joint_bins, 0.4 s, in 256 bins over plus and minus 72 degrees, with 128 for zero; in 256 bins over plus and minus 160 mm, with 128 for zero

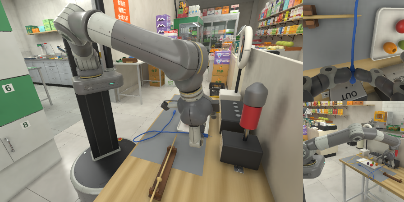R joints 13 65 49 63 -45 74 -120, 742 222 856, -5 37 -93, -53 78 34, 4, tips 0 -16 157, 30 94 177, 0 11 160, -30 94 177. Torso joints 698. Camera 1009 -115 1159, -80 45 -39, 51 86 -6

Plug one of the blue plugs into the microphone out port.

125 134 126 120 128 130 126 0 128 126 130 128 128 128 128 131 131 128 128 128 128
